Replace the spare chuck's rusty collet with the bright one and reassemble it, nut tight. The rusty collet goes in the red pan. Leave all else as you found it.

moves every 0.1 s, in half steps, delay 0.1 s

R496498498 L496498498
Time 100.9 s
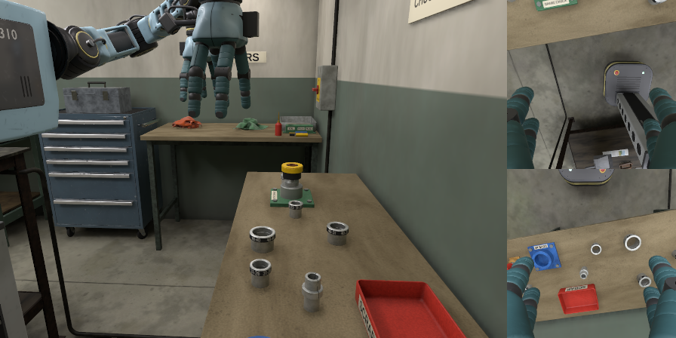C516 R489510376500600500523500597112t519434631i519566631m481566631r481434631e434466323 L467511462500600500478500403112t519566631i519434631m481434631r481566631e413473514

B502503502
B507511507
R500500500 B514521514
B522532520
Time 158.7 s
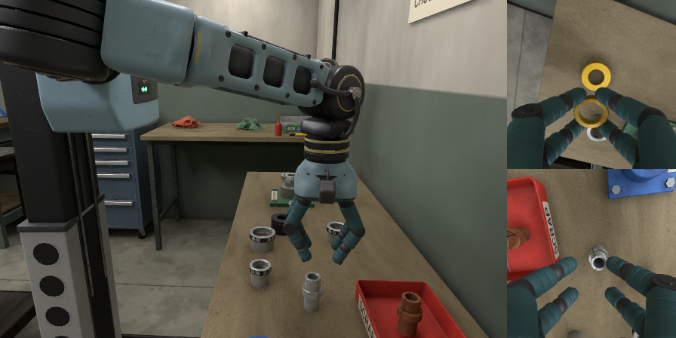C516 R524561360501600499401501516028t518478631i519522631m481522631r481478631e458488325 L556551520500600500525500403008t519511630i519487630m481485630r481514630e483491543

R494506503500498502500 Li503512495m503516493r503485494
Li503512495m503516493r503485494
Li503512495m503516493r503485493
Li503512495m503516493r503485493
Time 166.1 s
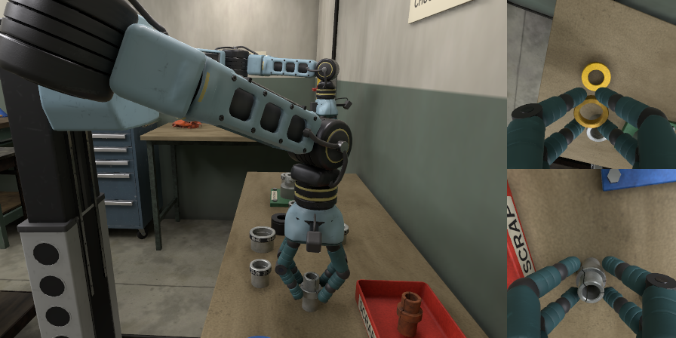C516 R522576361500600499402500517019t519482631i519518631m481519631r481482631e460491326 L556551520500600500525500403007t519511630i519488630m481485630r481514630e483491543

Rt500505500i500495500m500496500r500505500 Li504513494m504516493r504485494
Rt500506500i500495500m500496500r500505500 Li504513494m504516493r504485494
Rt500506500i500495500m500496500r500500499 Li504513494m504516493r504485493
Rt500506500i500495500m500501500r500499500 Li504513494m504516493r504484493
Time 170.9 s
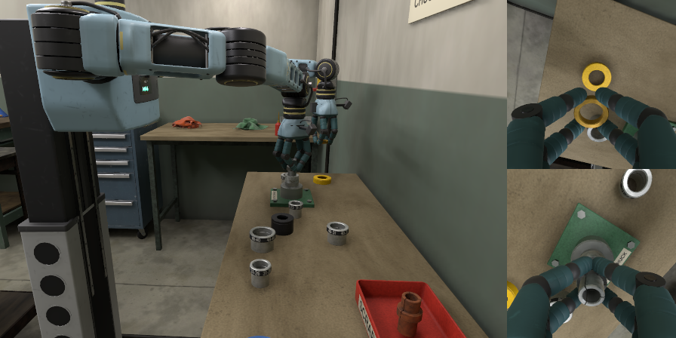C516 R527562477500600499411499454000t519494630i519507629m481514631r481487631e493492410 L556551520500600500525500403007t519511630i519488630m481485630r481514630e483491543

Li504513494m504516493r504485494
Li504513494m504516493r504485494
Li504513494m504516493r504485493
Li504513494m504516493r504485493
Li504513494m504516493r504485493
Li504513495m504516493r504485494
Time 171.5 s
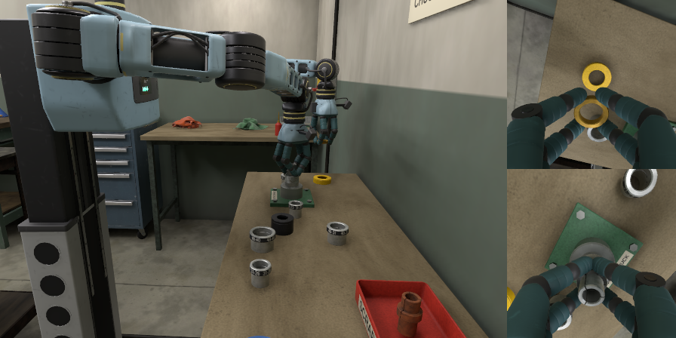C516 R527564477500600499411500453000t519494630i519507629m481514631r481487631e493494410 L556551520500600500525500403007t519511630i519488630m481485630r481514630e483491543

Li504513494m504516493r504485494
R498498496 Li504513494m504516493r504485494
R497498494 Li504513494m504516493r504485494
Li504513494m504516493r504485493
Li504513494m504516493r504485493
Li504513494m504516493r504485493
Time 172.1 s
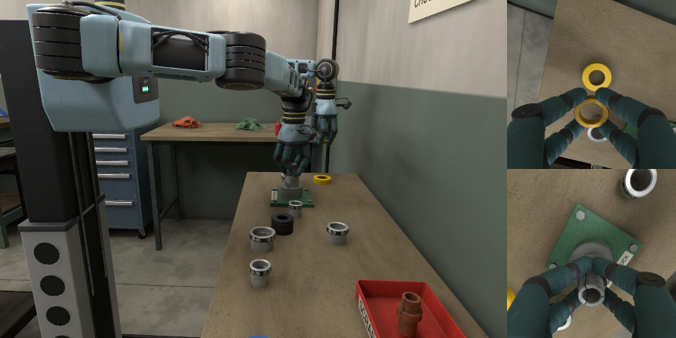C516 R527564477500600499411500454000t519494630i519507629m481514631r481487631e493494410 L556551520500600500525500403007t519511630i519488630m481485630r481514630e483491543

Li504513494m504516493r504485494
Li504513494m504516493r504485494
R498500496 Li504513494m504516493r504485494
Rt499497500i500499499m500495498r500505498 Li504513494m504516493r504485493
Rt499483501i500515501m500509500r500490500 Li504513494m504516493r504485493
R498500496500498500500t499474502i500525502m500519501r500481501 Li504513494m504516493r504485493
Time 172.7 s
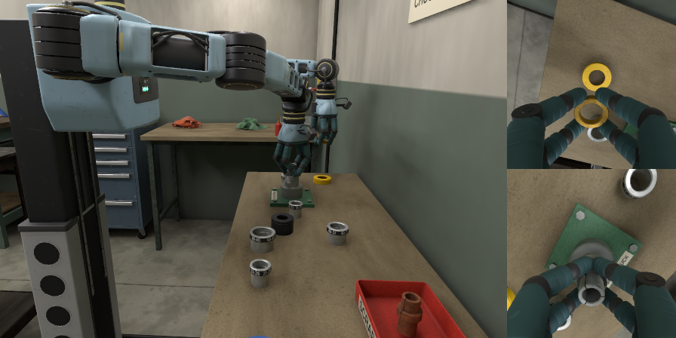C516 R527564477500600499411500454000t519494630i519507629m481514631r481487631e493494410 L556551520500600500525500403007t519511630i519488630m481485630r481514630e483491543

Rt500476500i500526501m500520500r500480500 Li504513494m504516493r504485494
Rt500486500i500516500m500514500 Li504513494m504516493r504485494
R498494498t500495500m500506500r500494500 Li504513494m504516493r504485494
R498480498t500499500i500502500r500498500 Li504513494m504516493r504485493
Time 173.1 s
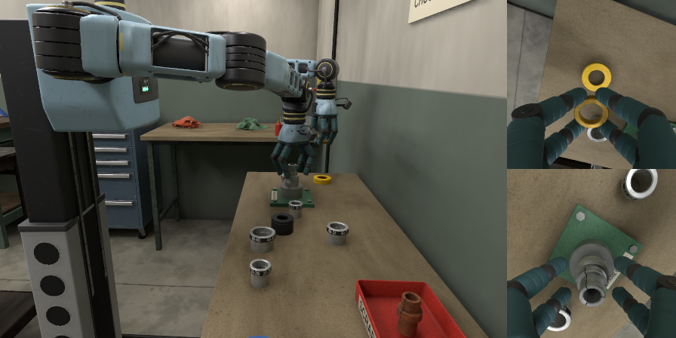C516 R527564476500600499412500453049t519467631i519532631m481532631r481468631e493494410 L557551520500600500525500403007t519511630i519488630m481485630r481514630e483491543

R495462494500498500500 L495498494i504513494m504516493r504485493
R494436481 L486496481500506500500i504513495m504516493r504485494
R490422461500496500500e517454450 L474494463500514500500i504513495m504516493r504485494
R482440426500496500500 L455492434500524500500i504513494m504516493r504485494
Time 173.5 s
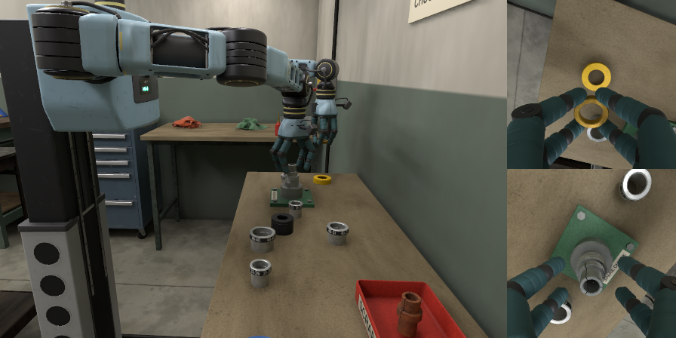C516 R527560476500600499412500452052t518466631i519534631m481534631r481466631e494492408 L556551520500600500524500403007t519511630i519488630m481485630r481514630e483491543

R474472392500494500500 L438490410500536500500i504513494m504516493r504485494
R470504368500494500500e514486366 L426490393500546500500i504513494m504516493r504485494e495500509
R467520359500494502500e501496361 L421488386500554500500i504513494m504516493r504485493e498496502
R467528359498494502500e489500364 L419488384500558500500i504513494m504516493r504485493e507498491
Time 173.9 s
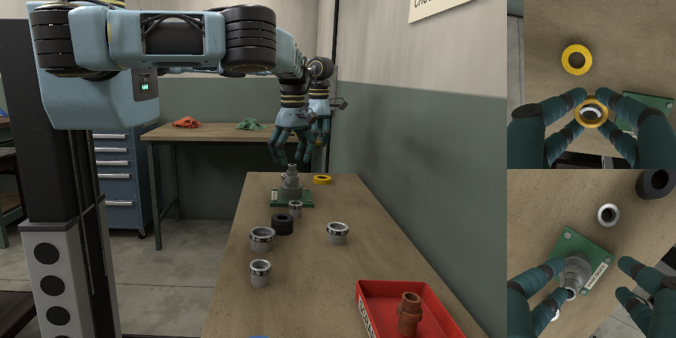C516 R524553462501600500414501450052t518466631i519534631m481534631r481466631e497486390 L548550507501600500507500400007t519511630i519488630m481485630r481514630e481490545

R467530361498494502500e480504371 L419490384500558502500i504513494m504516493r504485493
R468540367498494502500e473510384 L419498386498554502500i504513494m504516493r504485494
R471550378e469512397 L424506394498550502500i504513494m504516493r504485494
R478558410498496502500 L441522416498540502500i504513494m504516493r504485494
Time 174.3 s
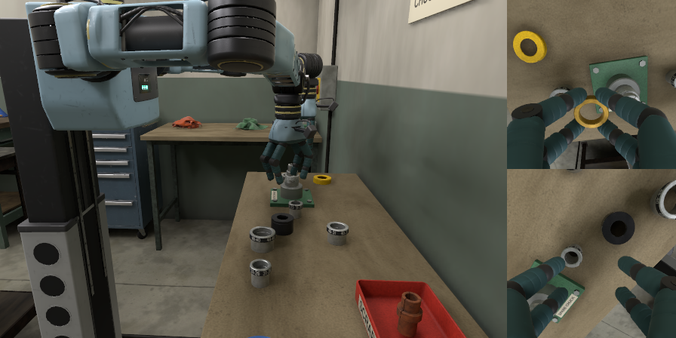C516 R519557439501600500415501447052t518466631i519534631m481534631r481466631e494486368 L535549488501600501474501403007t519511630i519488630m481485630r481514630e482489544

R486556445 L460532444498528502500i504513494m504516493r504485493
R491540475 L479528472498516500500i504513494m504516493r504485493
Li504513494m504516493r504485493
Li504513494m504516493r504485494
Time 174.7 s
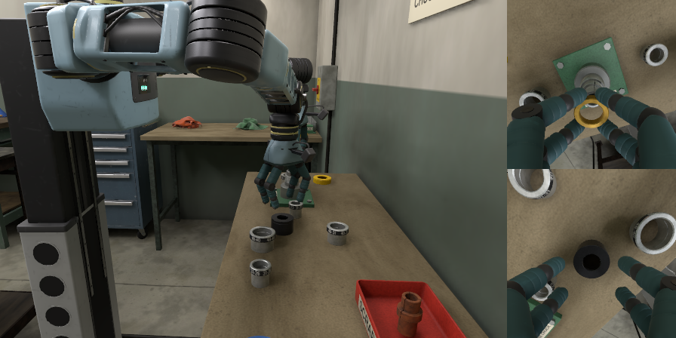C516 R516567427500600499416500445052t518466631i519534631m481534631r481466631e491489359 L527553477500600500457500410007t519511630i519488630m481485630r481514630e484492541

L498498500500500500500i504513494m504516493r504485494
L498498498i504513494m504516493r504485494
L498498498i504513494m504516493r504485493
Li504513494m504516493r504485493
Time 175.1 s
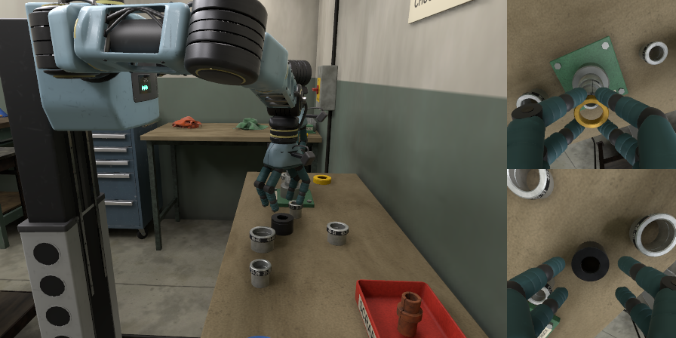C516 R516567427500600499416499445052t518466631i519534631m481534631r481466631e491489359 L527553477500600500456500410007t519511630i519488630m481485630r481514630e484492540

Li504513494m504516493r504485493
R500498502 L498500504i504513494m504516493r504485493
Li504513494m504516493r504485494
R498500502 Li504513494m504516493r504485494
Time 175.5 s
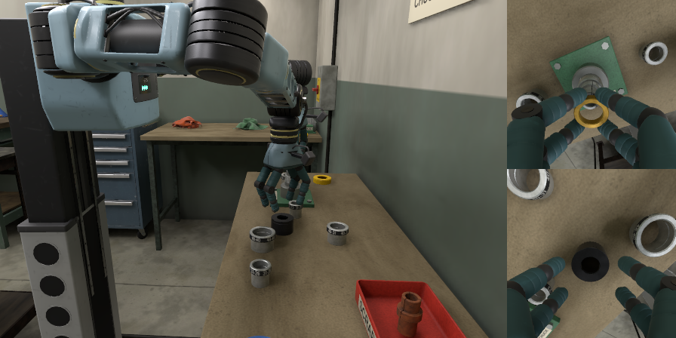C516 R516567427500600499416499445052t518466631i519534631m481534631r481466631e491489359 L527554477500600500456500410007t519511630i519488630m481485630r481514630e484492540

R498500502 Li504513494m504516493r504485494
Li504513494m504516493r504485493
Li504513494m504516493r504485493
Li504513494m504516493r504485493
R496508498 L498504500i504513494m504516493r504485494
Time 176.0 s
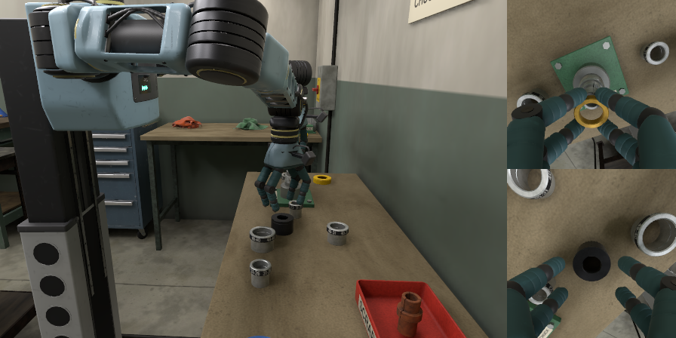C516 R517567427500600499416499445052t518466631i519534631m481534631r481466631e491489359 L527554477500600500456500410007t519511630i519488630m481485630r481514630e484492541

R496522496 L500516498i504513494m504516493r504485494
R496540496 L500528498i504513494m504516493r504485494
R498556498 L500532498i504513494m504516493r504485493
R498558498 L498532500i504513494m504516493r504485493
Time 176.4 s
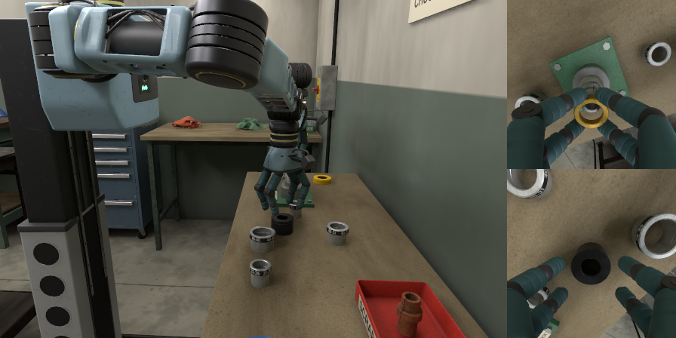C516 R516570427500600499416499445052t518466631i519534631m481534631r481466631e491491359 L527556477500600500456500410007t519511630i519488630m481485630r481514630e484493540

R498550500 L496530500i504513494m504516493r504485493
R498532500 L496524500i504513494m504516493r504485493
R498518498 L496514500i504513494m504516493r504485494
L498506500i504513494m504516493r504485494
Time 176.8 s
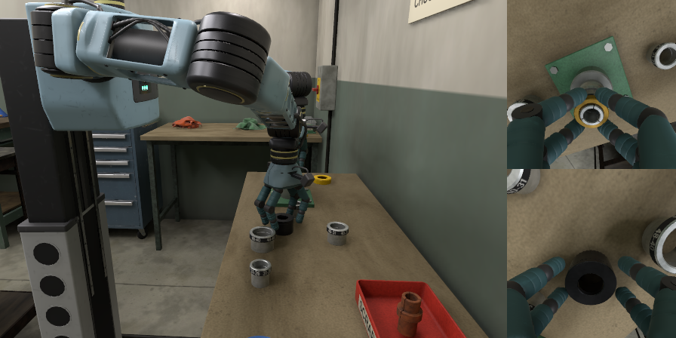C516 R516579427500600499416499445052t518466631i519534631m481534631r481466631e491495361 L527561477500600500456500410007t519511630i519488630m481485630r481514630e484495540

Li504513494m504516493r504485494
Li504513494m504516493r504485493
R498498500 Li504513494m504516493r504485493
Rt500505500i500495500m500495500r500505500 Lt499494497i503510496m503512495r503488495
Lt500498500i501503499m501504499r501496499
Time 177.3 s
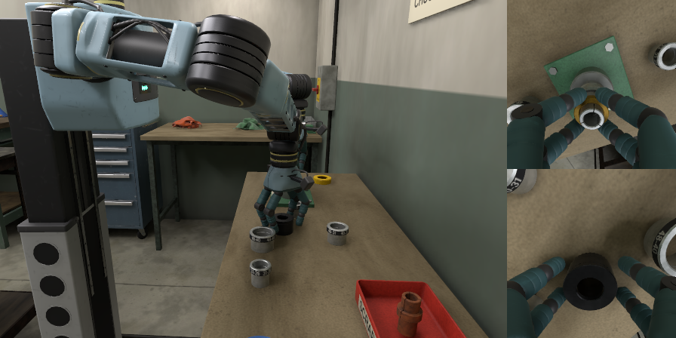C516 R516580427500600499416499445052t518466631i519534631m481534631r481466631e491496361 L527562477500600500456500410007t519511630i519488630m481485630r481514630e484495540

R498498500500502500500t500505500i500495500m500495500r500505500 Lt500501500i500499500m500499500r500501500
Rt500505500i500495500m500495500r500505500 Lt500503500i500497500m500497500r500503500
Rt500505500i500495500m500495500r500505500 L498496498500498500500t500505500i500495500m500495500r500504500
Rt500505500i500495500m500495500r500501500 L498484498500496500500t499520500i500482500m500483500r500517500
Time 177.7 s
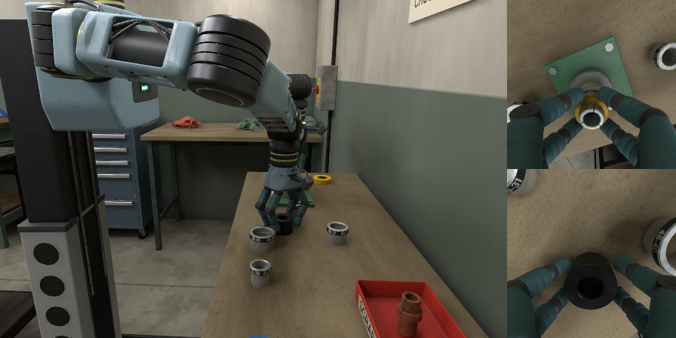C516 R516580427500600499416499446039t518473631i519528631m481528631r481472631e491496361 L527562477500600500456500410013t519514631i519485631m481482631r481518631e484495540

Rt500499500i500495500m500499500 L498468502500492500500t499531499i500473500m500475500r500529500
Rt500501500i500499500m500498500r500502500 L507446513500484500500t499521499i500480500m500483500r500520500
R498498500502498500500t500507498i500491497m500489497r500512497 L519436530500478500500t500508500i500490500r500509500
Rt500514496i500482494m500480494r500522494 L540454558500470500500r500500499
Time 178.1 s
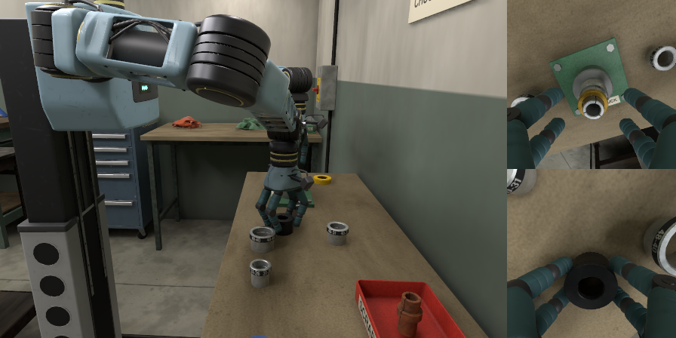C516 R516580427500600499416499446035t519474631i519525631m481527632r481472632e491496361 L528556478500600500461500408062t518541630i519462631m481462631r481540631e484494540

R498496500t500517494i500476491m500474490r500527490 L555484581500464500500r500499500
R498484500500498498500r500525491 L567510597500460500500t500499500r500499500
R498466500t500515495 L571524603502456500500
R498436500500494500500e499466490 L571530603502456500500
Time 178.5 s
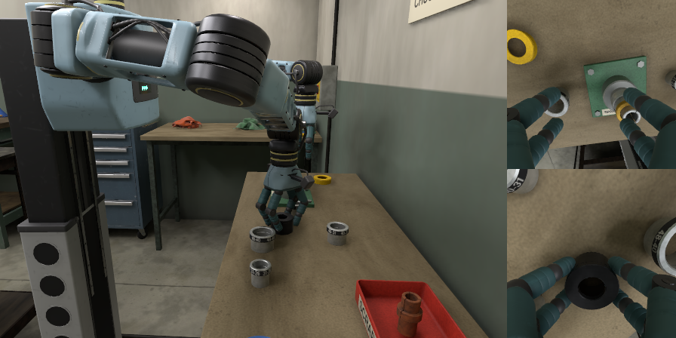C516 R516579427500600500416500445031t519477630i519524631m481525631r481475631e491496361 L537554491500600499481499402062t519539631i519461631m481461631r481539631e482492544

R498406500500492500500e499454490 L571534603502454498500
R501384510500488500500e500444496 L569538601502456498500
R503380526498488500500e505444512 L567542597502458498500
R511398561498486500500 L555552581502464498500
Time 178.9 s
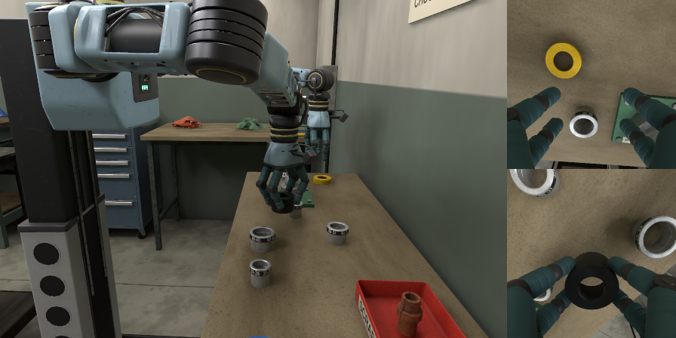C516 R517564428501600500419500441031t519477630i519524631m481525631r481475631e491489359 L550559508499600500507500400062t519539631i519461631m481461631r481539631e482494544

R516422595498484502500 L541560560502468498500
R521446622500484500500 L524554536502476498500
R524460632500484500500 L510544517502482498500
R523470636502484500500e519500637 L500526504
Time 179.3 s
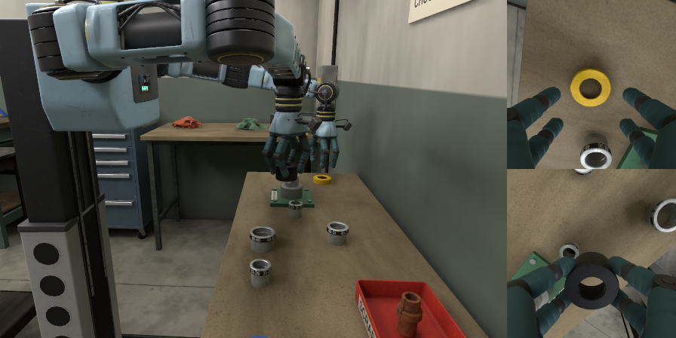C516 R520552443500600499425499434031t519477630i519524631m481525631r481475631e495483370 L557569518499600500524500403062t519539631i519461631m481461631r481539631e484498539

R523472634502484500500e507498640
R523480634502486498500
R522490626502488498500
R517508599502492498500
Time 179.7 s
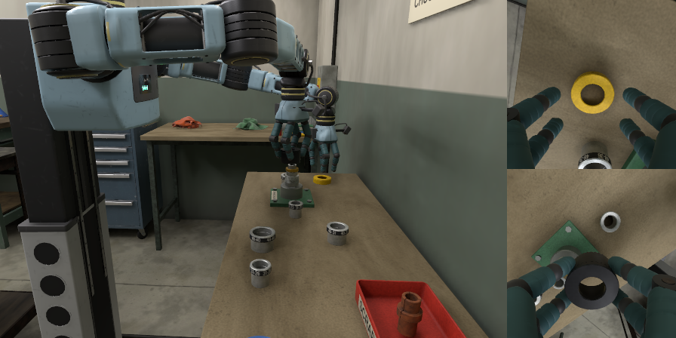C516 R525548466499600499431499428031t519477630i519524631m481525631r481475631e497483392 L557571518500600500527500404062t519539631i519461631m481461631r481539631e484500538

R509522565502494498500
R503524532
R501514510
hold
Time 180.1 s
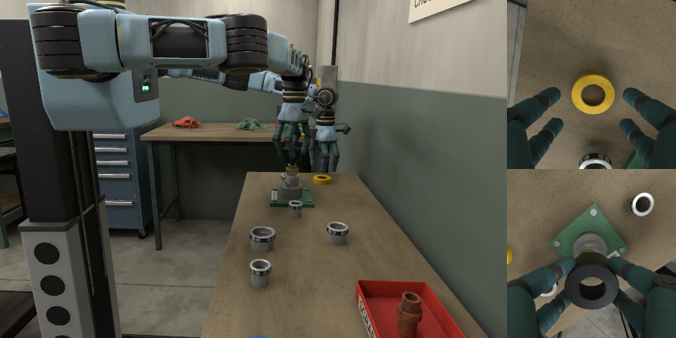C516 R527551477500600499433499426031t519477630i519524631m481525631r481475631e494487408 L557571518500600500527500404062t519539631i519461631m481461631r481539631e484500538

hold
hold
hold
hold
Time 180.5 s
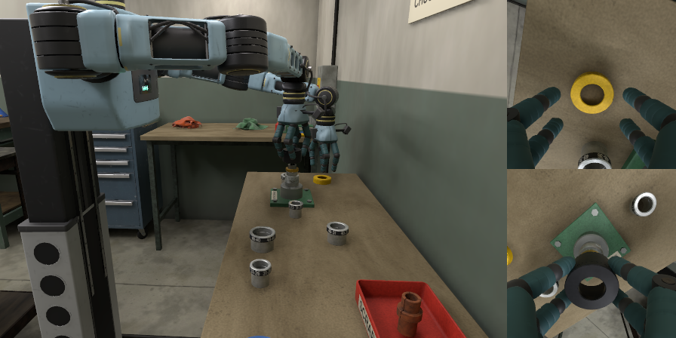C516 R527551477500600499433499426031t519477630i519524631m481525631r481475631e494487408 L557571518500600500527500404062t519539631i519461631m481461631r481539631e484500538

hold
R497496494 L495496494
hold
hold
hold
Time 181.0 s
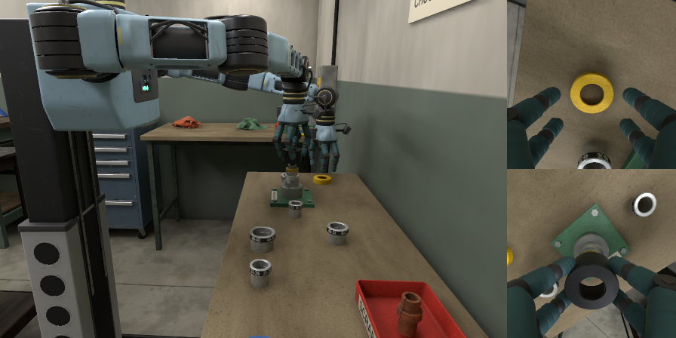C516 R527551477500600499433500426031t519477630i519524631m481525631r481475631e494487408 L557571518500600500527500404062t519539631i519461631m481461631r481539631e484500538

hold
R498514496t499514496i501476491m501475491r501524491
R500530496
R500542498
R500546498
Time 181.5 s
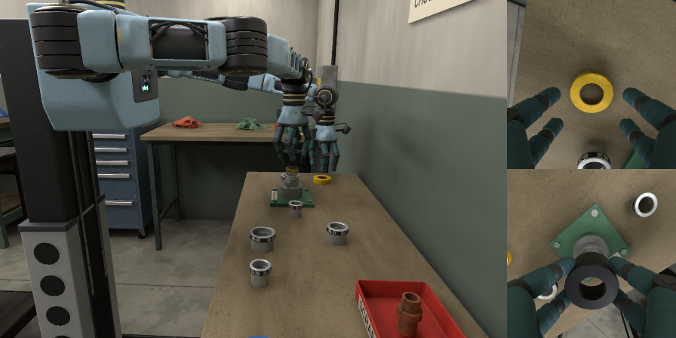C516 R527553477500600499433500426031t519477630i519524631m481525631r481475631e494488408 L557571518500600500527500404062t519539631i519461631m481461631r481539631e484500538

R498540498
R496532496
R498518496500506500500
R498508496500516500500e496502504
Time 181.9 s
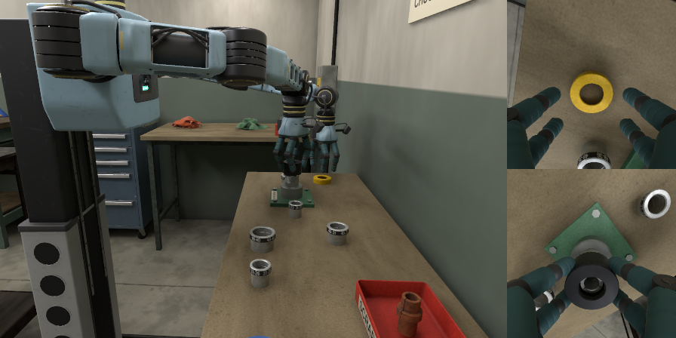C516 R527561477500600499433499426031t519477630i519524631m481525631r481475631e493492409 L557571518500600500527500404062t519539631i519461631m481461631r481539631e484500538

R498502496500536500500i501476491m501475491r501524491e496496502
R498498496502560498500i501477491m501475491r501524491
R497498494500592498500i501477491m501475491r501524491
R497498494500620500500i501477491m501475491r501524491
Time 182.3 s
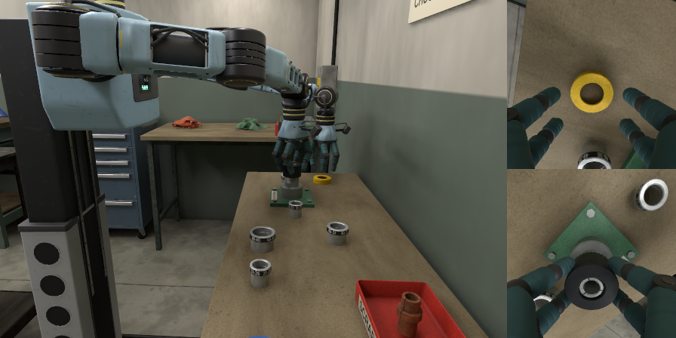C516 R527562477500600499422500438031t519477630i519524631m481525631r481475631e493492410 L557571518500600500527500404062t519539631i519461631m481461631r481539631e484499538

R497498494500636500500i501477491m501475491r501524491e498500502
R497498494500644500500i501477491m501475491r501524491
R497498494500646498500i501477491m501475491r501524491e498494500
R495498494500648500500i501477491m501475491r501524491
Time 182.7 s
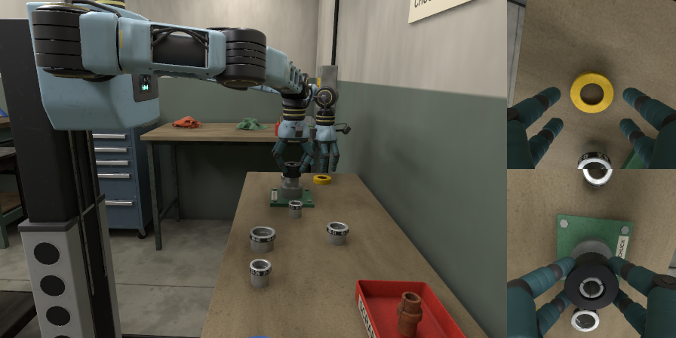C516 R527562477499600499400499505031t519477630i519524631m481525631r481475631e493492409 L557571518500600500527500404062t519539631i519461631m481461631r481539631e484499538

R495498494500648500500i501477491m501475491r501524491
R495498494500648500500i501477491m501475491r501524491e498496500
R495498494500646500500i501477491m501475491r501524491
R495498494500646498500i501477491m501475491r501524491
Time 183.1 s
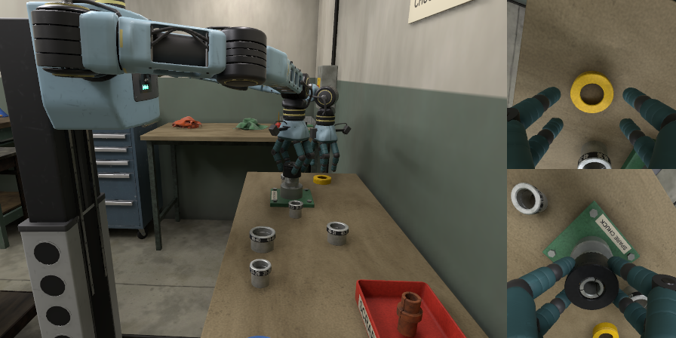C516 R527562477499600500438499578031t519477630i519524631m481525631r481475631e493492409 L557571518500600500527500404062t519539631i519461631m481461631r481539631e484499538

R495498494500646500500i501477491m501475491r501524491e501496506
R495498494500648500500i501476491m501475491r501524491
R496498496500648500500i501476491m501475491r501524491
R496498496500648500500i501476491m501475491r501524491e499500508
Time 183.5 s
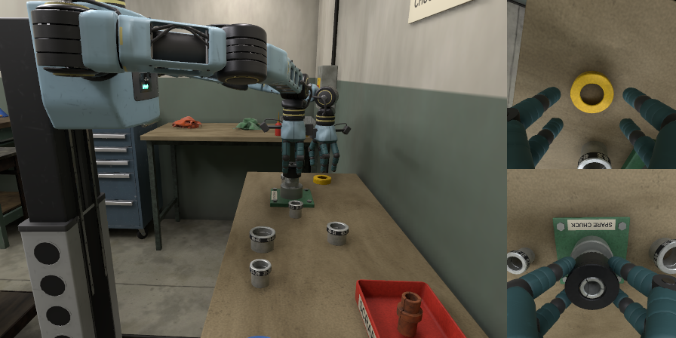C516 R527562477499600500517500599031t519477630i519524631m481526631r481475631e493491409 L557571518500600500527500404062t519539631i519461631m481461631r481539631e484499538

R496498496500646500500i501476491m501475491r501524491
R496498496500646500500i501476491m501475491r501524491e496494504
R496498496500646500500i501476491m501475491r501524491
R496498496500648500500i501476491m501475491r501524491
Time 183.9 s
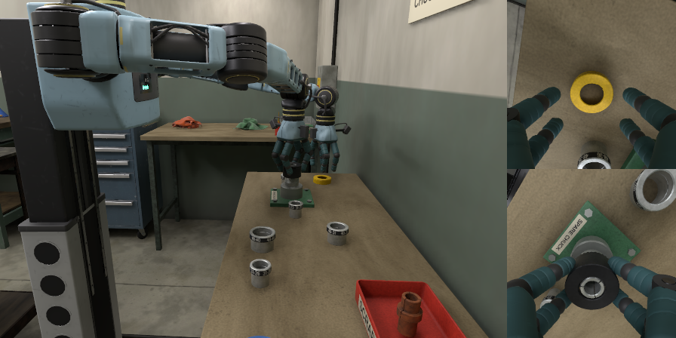C516 R527562477500600501585500553031t519477630i519524631m481526631r481475631e493490409 L557571518500600500527500404062t519539631i519461631m481461631r481539631e484499538

R496498496500648500500i501476491m501475491r501524491e497494506
R496498496500648500500i501476491m502475491r502524491
R496498496500646500500i502476491m502474490r502524491
R498498496500646500500i502476491m502474490r502524491e497496508
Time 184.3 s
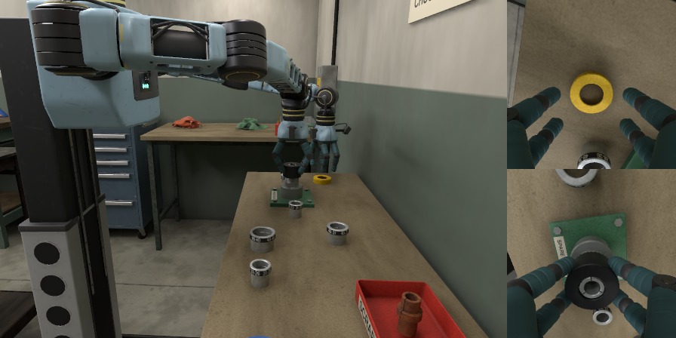C516 R527562477500600500596500471031t519477630i519524631m481525631r481475631e493489410 L557571518500600500527500404062t519539631i519461631m481461631r481539631e484499538

R498498496502646498500i502476491m502474490r502524491
R498498496500644498500i502476491m502475490r502524491
R498498496500628500500i502476491m502475491r502524491
R498498496500606500500i502476491m502475491r502524491e497494510
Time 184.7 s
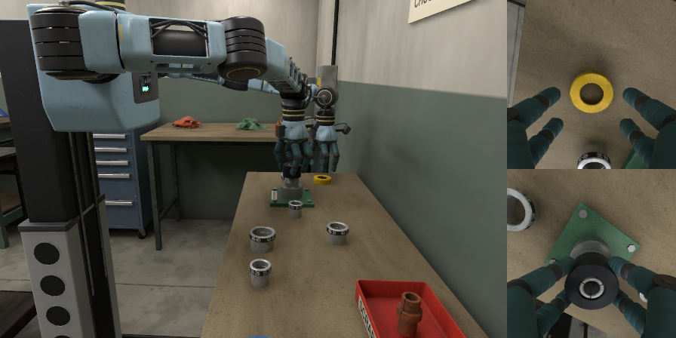C516 R527562477501600500543500410031t519477630i519524631m481525631r481475631e493488410 L557571518500600500527500404062t519539631i519461631m481461631r481539631e484500539

R498498496502568500500i502476491m502475491r502524491
Ri502476491m502475491r502524491
R496498496500512500500i502476491m502475491r502524491
Ri502476491m502475491r502524491
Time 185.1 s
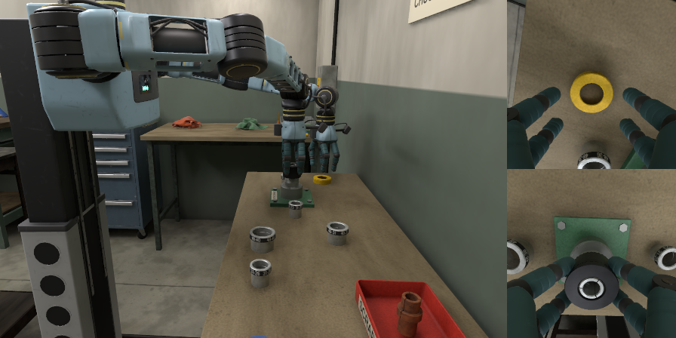C516 R527562477500600500497500400031t519477630i519524631m481525631r481475631e493487411 L557571518500600500527500404062t519539631i519461631m481461631r481539631e484500538

Ri502476491m502475491r502524491
Ri502476491m502475491r502524491
Rt500507498i501488496m501487496r501513496
R496498496500496500500t500501500i500499500m500501500r500501500
R496498496500484500500t500498500i500502500m500502500r500498500
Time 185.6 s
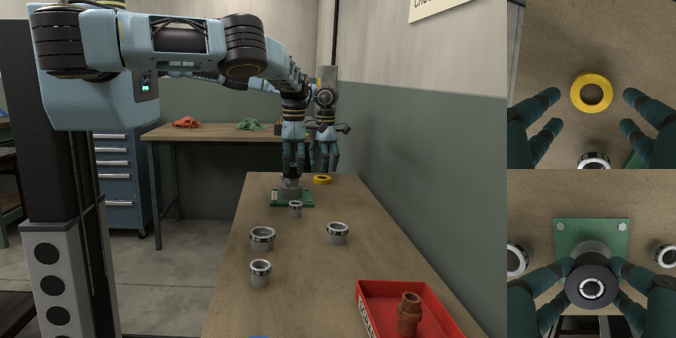C516 R527562477500600499496500400032t519476630i519524631m481526631r481475631e493487411 L557571518500600500527500404062t519539631i519461631m481461631r481539631e484500538

R496500496500462500500t500496500i500504500m500504500r500496500
R496500496500430500500t500494500i500506500m500506500r500495500
R498498496500396500500t499493500i500506500r500495500
R498498498500370500500i500504500m500503500r500497500
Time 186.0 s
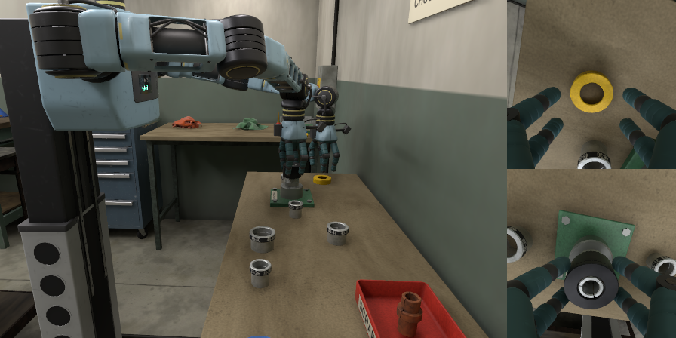C516 R527562477500600499521499402042t519471631i519529631m481531631r481470631e493488411 L557571518500600500527500404062t519539631i519461631m481461631r481539631e484500538

R498498498500356500500t500498500m500501500e500508500
R498498498500352500500
R496496496500350500500
R496496496500350500500e500502496
